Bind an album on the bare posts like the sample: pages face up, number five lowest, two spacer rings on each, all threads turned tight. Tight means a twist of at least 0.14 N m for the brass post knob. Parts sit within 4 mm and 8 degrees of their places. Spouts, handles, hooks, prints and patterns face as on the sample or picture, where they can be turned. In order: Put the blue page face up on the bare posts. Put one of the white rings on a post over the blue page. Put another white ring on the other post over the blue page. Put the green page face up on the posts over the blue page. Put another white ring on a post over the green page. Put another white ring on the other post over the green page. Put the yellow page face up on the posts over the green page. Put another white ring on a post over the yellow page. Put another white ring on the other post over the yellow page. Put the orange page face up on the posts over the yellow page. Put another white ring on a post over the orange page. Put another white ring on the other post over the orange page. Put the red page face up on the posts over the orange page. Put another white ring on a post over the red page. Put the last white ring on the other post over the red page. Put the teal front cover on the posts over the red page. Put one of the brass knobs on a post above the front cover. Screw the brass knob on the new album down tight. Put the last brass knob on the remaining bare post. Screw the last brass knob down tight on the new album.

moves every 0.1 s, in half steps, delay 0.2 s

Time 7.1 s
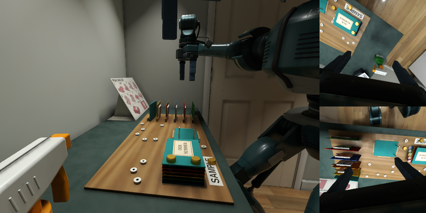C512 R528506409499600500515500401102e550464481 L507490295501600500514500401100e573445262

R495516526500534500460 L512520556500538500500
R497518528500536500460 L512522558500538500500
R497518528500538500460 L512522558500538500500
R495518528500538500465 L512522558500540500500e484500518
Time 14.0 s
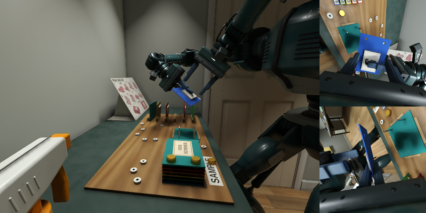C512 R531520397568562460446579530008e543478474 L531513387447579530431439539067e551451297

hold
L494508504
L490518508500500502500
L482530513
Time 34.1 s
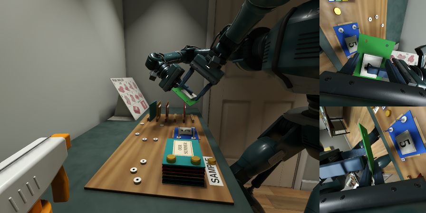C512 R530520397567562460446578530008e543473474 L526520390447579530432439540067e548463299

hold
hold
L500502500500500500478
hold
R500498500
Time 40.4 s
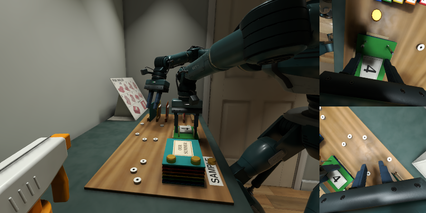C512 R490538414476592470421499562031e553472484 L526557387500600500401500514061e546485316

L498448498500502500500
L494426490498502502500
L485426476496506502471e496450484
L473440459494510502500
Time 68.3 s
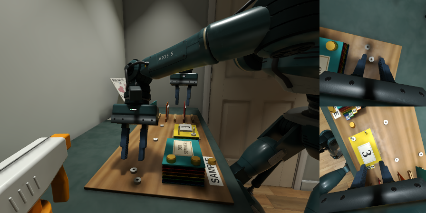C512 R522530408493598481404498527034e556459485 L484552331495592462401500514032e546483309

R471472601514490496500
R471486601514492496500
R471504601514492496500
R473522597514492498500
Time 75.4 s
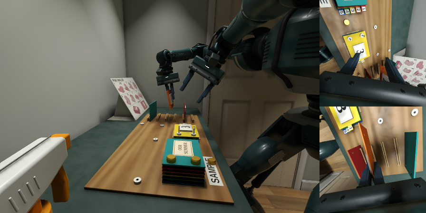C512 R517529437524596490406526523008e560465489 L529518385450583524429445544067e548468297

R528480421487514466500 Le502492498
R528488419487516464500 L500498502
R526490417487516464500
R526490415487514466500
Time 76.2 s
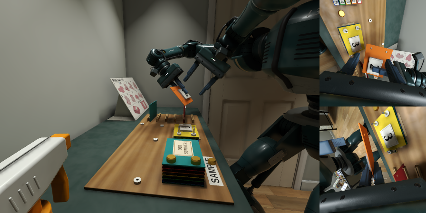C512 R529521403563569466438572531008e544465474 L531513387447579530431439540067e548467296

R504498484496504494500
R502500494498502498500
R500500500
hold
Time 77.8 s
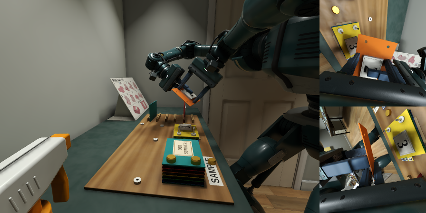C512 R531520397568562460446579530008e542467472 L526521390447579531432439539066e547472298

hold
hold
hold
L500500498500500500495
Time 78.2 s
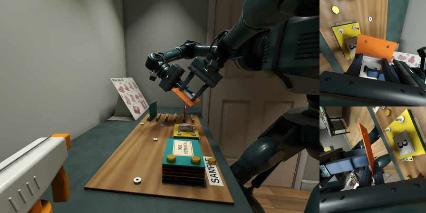C512 R531520397568562461446578530008e542467472 L526521390447579531432439539050e547472298

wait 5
R500498500500500500526
hold
hold
hold
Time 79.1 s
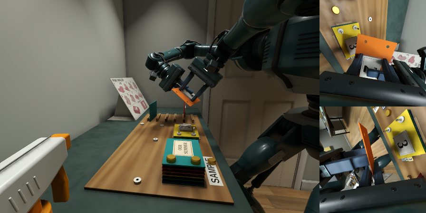C512 R531520396568562461446578530014e542467472 L526521390447579531432439539050e547472298

L500500502
hold
R492494506
R480484511
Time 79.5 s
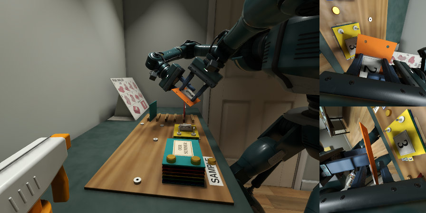C512 R531520396568562461446578530034e542467472 L526521390447579531432439539050e547472298

R461470521
R441462532502500504500
R425472538508502512500 L500504500498500498500
R419496538513502520500 L500508500498496494500
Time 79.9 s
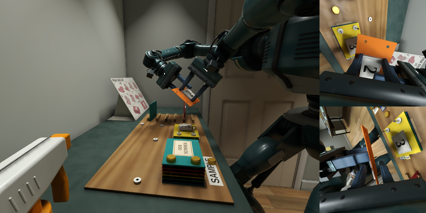C512 R525515400568562460446578530034e542465471 L526521390447579531432439539050e547472298

R417518538517504526500e485486476 L500518500496492486500
R415532538521506531500e487484476 L502528502493488478500
R415540536523506533500 L502538504491484474500
R419544534523506533500 L502542504489482470500
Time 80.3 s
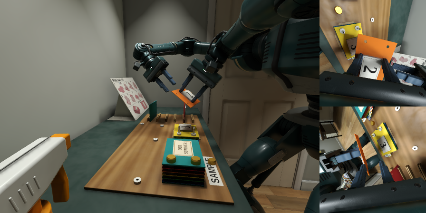C512 R507515408556575466436566539034e539462466 L526524390452583527426445538050e547473301

R427552532523506533497 L502542502489482468500
R435562528521504535500 L504540504489482470500
R445572522521504535500 L504540504489482470500
R455580519521506533500 L504540504489482470500
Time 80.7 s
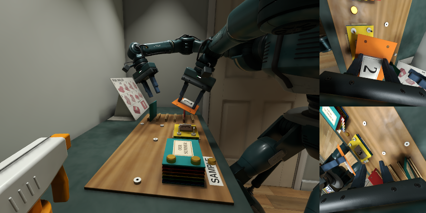C512 R491525415535591477425541552031e537462463 L526533390469594514411466531050e546477308

R462582517521506533500e494508494 L504538504491482470500
R464582517521506531500e494508490 L504536504491482470500
R470568513517504526500e494514492 L504530502493486476500
R480548509511502518500e498520500 L502520502494492484500
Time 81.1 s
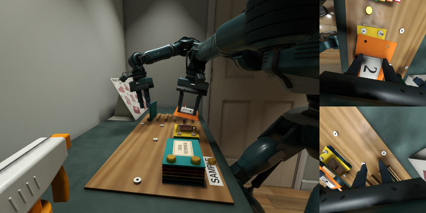C512 R481542419512599492421514559031e536465461 L527541391490599504403489520050e546483316

R490524506506502512500e498518504 L502510502496494492500
R496510502
L500502500500500500500
R500500500
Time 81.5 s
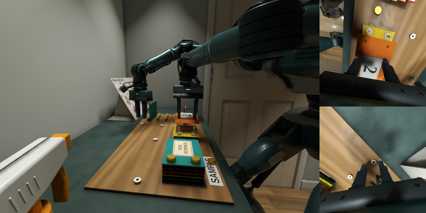C512 R477551421499600499421500561031e535468461 L528545392500600500401500514050e547485319

hold
hold
L498500494
L496500488
L493502480
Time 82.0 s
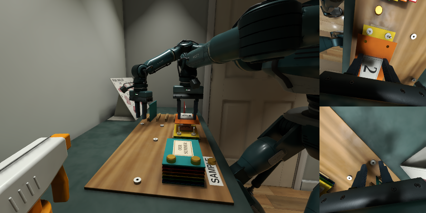C512 R477551421499600499421500561031e535468461 L528545392500600500401500514050e547485319

L493506474502500500500
L495510480
L498514492
L500524500
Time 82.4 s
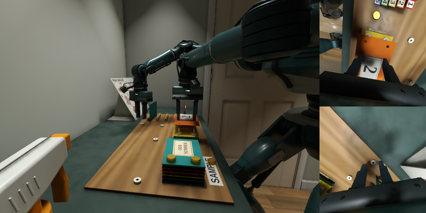C512 R477551421499600499421500561031e535468461 L526546387500600501401500514050e546485314

R500502500502500500500 L500530500
R500508500 L500530500
R500518500 L500524500500500500511
R500528502
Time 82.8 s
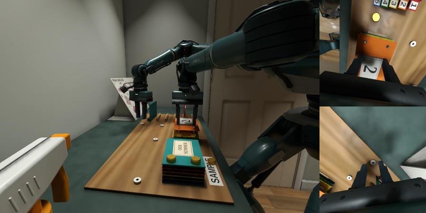C512 R477551421499600500421500561031e535468461 L526551387500600501401500514050e547488315

R500534500 L500504500
R500530500
R500520500500500500481 L500496500
R500508500 L498472498496502500500
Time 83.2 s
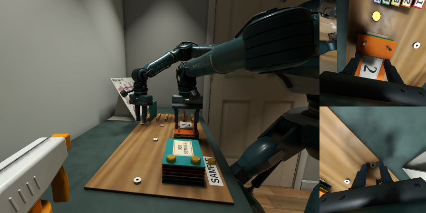C512 R477557421500600500421500561031e534471460 L526553387500600501401500514061e547489315

L494448492494504502471
L485442474492506504500
L473452449490508504500e495456474
L462466427488508502500e497464462
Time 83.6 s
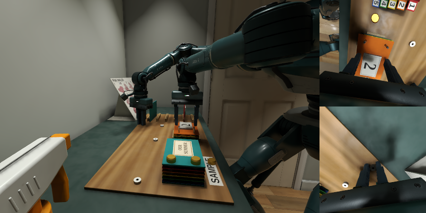C512 R477559421499600500421499561015e534472459 L526546386499600498401500516054e546484314

R502498498500500500496 L452480413488508502500
R510486492 L451488407488508504500
R522470483 L449488407488508504500
R539454469 L449486407488508504500
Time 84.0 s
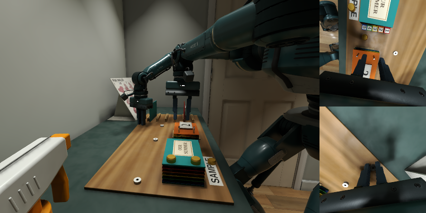C512 R478559421499600500421499561015e534471460 L517540370497599490402499522032e546479304

R553446455 L449486407488508504500
R565452448 L451490407488508504500
R572464442e506482506 L451492409488506504500e509482464
R576474440e500472490 L450502411488506504500
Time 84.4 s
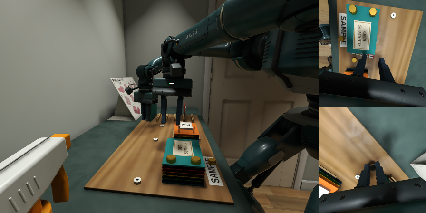C512 R487549414499600500421499561015e537464463 L506537350494598481404499528032e548476294

R578480438 L452514415488508504500
R580482436 L456532419488508504500
R578484436 L458544425488508504500
R578488436 L462554429488508504500
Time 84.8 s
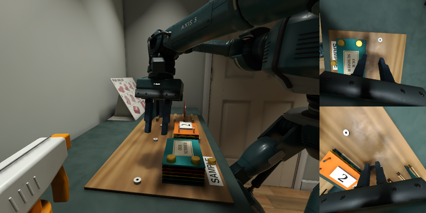C512 R503544400499600500421499561015e537458460 L496539331490596474406499533032e550475289

R578494438 L466554437490508504500
R578502438e483488452 L475542455492504502500
R574510440e483488448 L483526472494502502500
R557512454 L492512488
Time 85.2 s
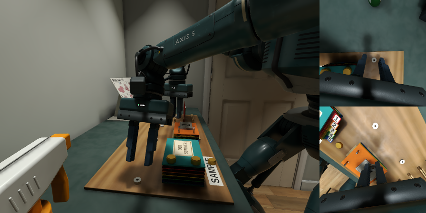C512 R520542387499600500421499561015e534455452 L488549317487593467408501538032e550481287

R539512469
R520506485
hold
L500500500
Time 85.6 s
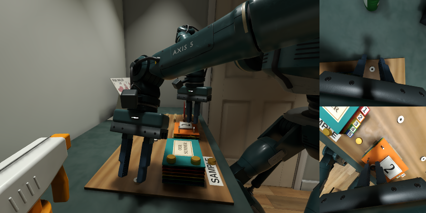C512 R531544378499600500421499561015e531455445 L487552314486593465408501539032e550482287

hold
hold
R496500496 L502500514
R494502490 L503500530
R494504486 L505500538e491494526
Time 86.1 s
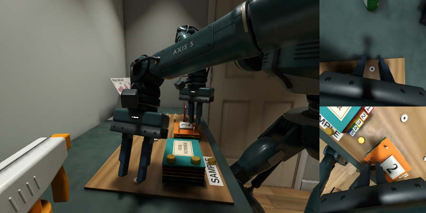C512 R531544378499600500421499561015e531455444 L487552314486593465408501539032e550482288

R494506486 L505500532
R494508490 L503500520
R498514496
R498520500
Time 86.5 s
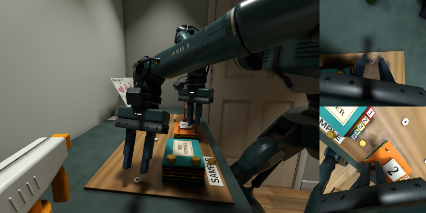C512 R530545375499600500421499561015e530456441 L488552322486593465408501539032e549481292

R500528500
R500528500
R500520500500500500513
R500510500
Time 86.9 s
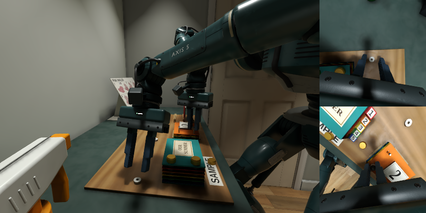C512 R529550375499600500421499561015e529459440 L488552322486593465408501539032e549481292

hold
hold
R500496500
R500474502500496500500
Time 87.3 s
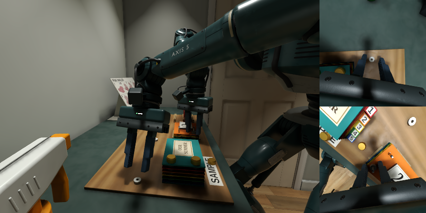C512 R529552375499600500421499561028e529460440 L488552322486593465408501539032e549481292

R500450506500490500506
R501440524500486500500
R503444548500484500500
R504456574500482500500
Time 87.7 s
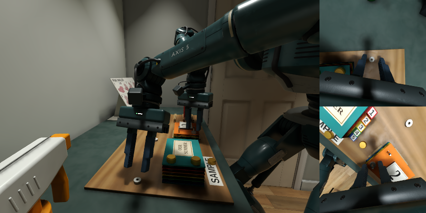C512 R529545376499600500418499558033e531455444 L488552322486593465408501539032e549481292

R506468588500482498500
R505476596500482498500e553492596
R505478598500482500500
R505478596502484500500
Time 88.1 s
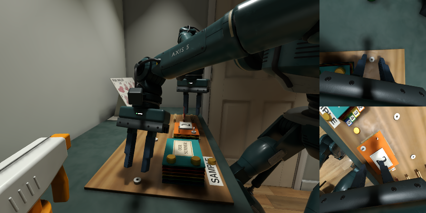C512 R530536392500600500411500546034e540452464 L488552322486593465408501539032e549481292

R505478596502484500500e571534594
R505478596502482500500e581544594
R505480598500482500500e588544580
R503486596500482500500e592548573
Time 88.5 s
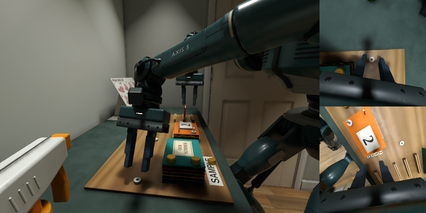C512 R532531413499600500406499535034e556458484 L488552322486593465408501539032e549481292

R503494598502482500500e590560561
R503504598502484500500
R505510592502484498500
R504512572502488498500
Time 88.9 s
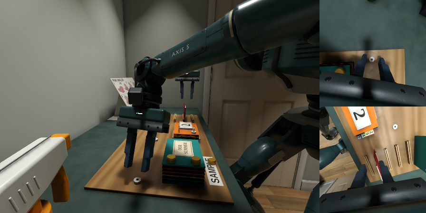C512 R533529434499600500402499522034e576470498 L488552322486593465408501539032e549481292

R501510548502492500500
R499504524
R500500508500498500500
R500500500
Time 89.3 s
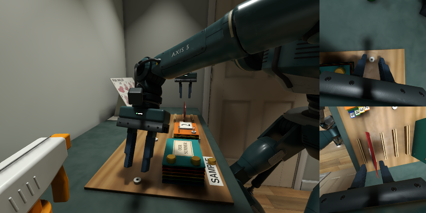C512 R534531447500600500401500515034e586476501 L488552322486593465408501539032e549481292

hold
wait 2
L500508502
L500518502
L500530500
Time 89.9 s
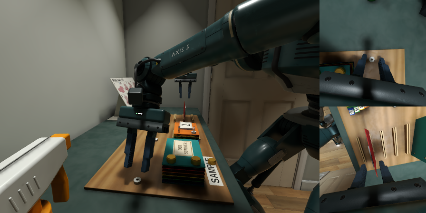C512 R534531448500600500401500514034e586476501 L488552322486593465408501539032e549481292

L500534500
L500530500
L498518500
hold
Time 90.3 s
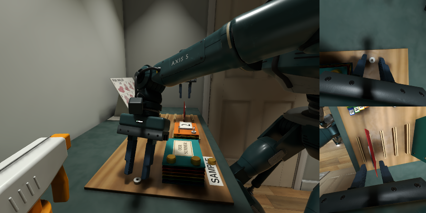C512 R534531448500600500401500514034e586476501 L488558322486593465408501539032e549485293

hold
L500500500500500500480
hold
hold
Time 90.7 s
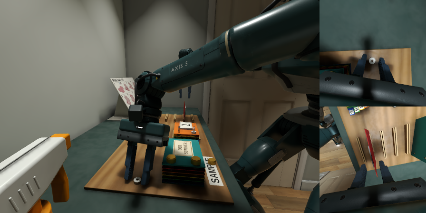C512 R534531448500600500401500514034e586476501 L487560322486593465408501539032e549486294

hold
hold
hold
L502498502500502500500
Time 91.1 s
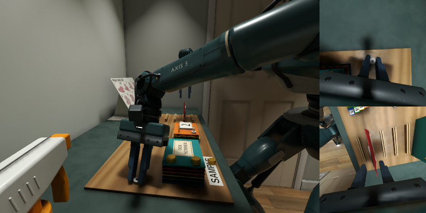C512 R534531448500600500401500514034e586476501 L487560322486593465408501539015e549486294

L508482512500504500500
L515460526500506500500
L525444547500508500500
L534436563500510500500
L542442577500512500500e491464522
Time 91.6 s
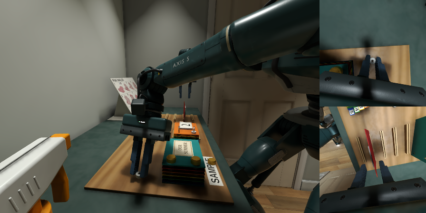C512 R534531448500600500401500514034e586476501 L490554326485593466409500542015e549482293

L546450583500512500500e491466530
L548458585500512498500
L548460585500510498500
L548472587500510500500
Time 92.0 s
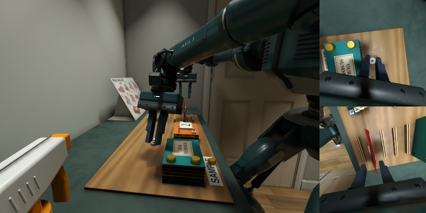C512 R534531448500600500401500514034e586476501 L499542342481592467413500550015e547475299

L548486587500512500500
L546510583500512500500
L542530577500512500500
L532536561500510500500
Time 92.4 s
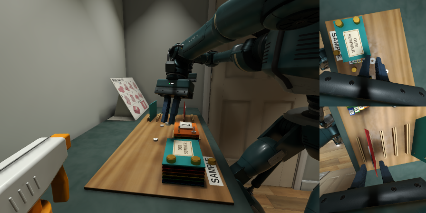C512 R534531448500600500401500514034e586476501 L509537361479592468418501557015e546475310

L523530541502506500500
L511516520
hold
hold
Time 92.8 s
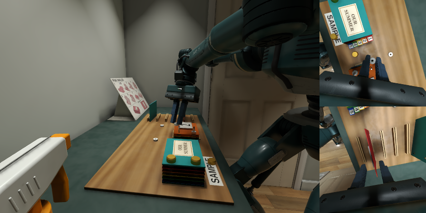C512 R534531448500600500401500514034e586476501 L515544372477593470421500561015e546479317

hold
R500508500 L502502504
R500520500 L506502510
R500538500 L509504518
R498554500 L511504522e501498524
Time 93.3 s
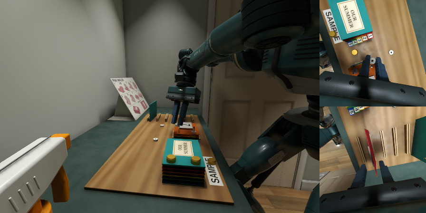C512 R534532448500600500401500514034e586476501 L516544373477593470421500561015e546479318

R500564500 L509508518
R500562500 L504510508
R500550500 L500520502
R500536500500500502466 L500526500
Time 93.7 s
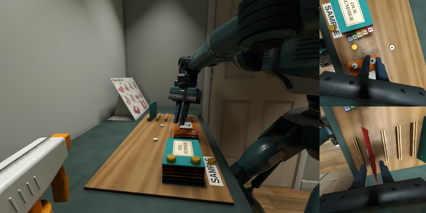C512 R534544448500600500401500514034e585476501 L518546377477593470421500562015e546479321

R500518500 L502528500
R500504500500500500500 L502524500500500500513
L500516500
hold
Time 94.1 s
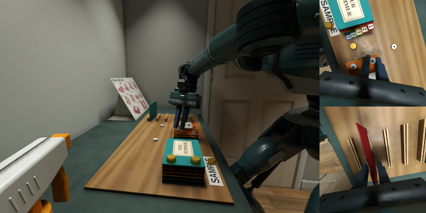C512 R533550448499600500401499514015e584476501 L518551377477593470421500561015e547482322

hold
L500498500
L502490504504500502500
L506478506510500504500
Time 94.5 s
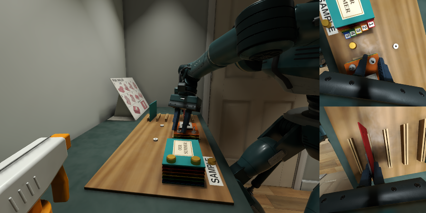C512 R533550448499600500401499514008e584476501 L518552377477593470421500561028e547483322

L514460510520500511500
R500498500 L520446513528500515500
R502486498 L522438517532500515500
R500470496 L522436517534500515539
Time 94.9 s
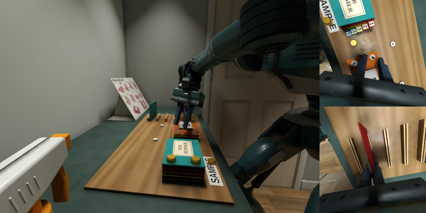C512 R533550448499600500401499514008e584476501 L520545379470594483422486561028e546479315

R498458486498502494500 L522436517534500517500e501476450
R499454472496506484500 L522436517532500517500
R497460454493510476500 L522434517532500515500
R498468438489514468500e427482472 L522436517534500515500
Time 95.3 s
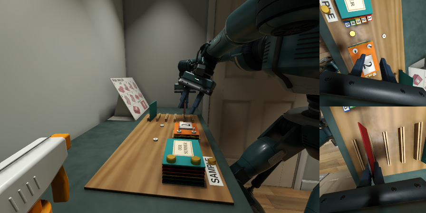C512 R533542445504600499401505516008e581474500 L525531382459591505425463555047e546474304

R498470430487514466500e427478466 L520436517532500515500
R498472430487514466500e429482462 L518442514528500513500
R494470430489514466500e433482460 L514456510520500511500
R496472430489514466500e437488458 L510474506514500506500
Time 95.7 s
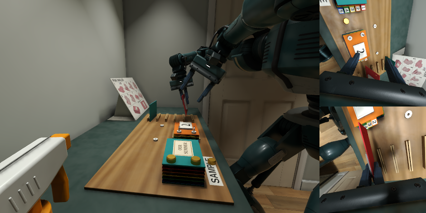C512 R533535430527596489407529524008e566469493 L529517386450583525430444544067e547473297

R496470430487514466500e445488458 L504488504
R496468428487516466500
R494468428487516466500 L500500500500500500500
R494468430487514466500
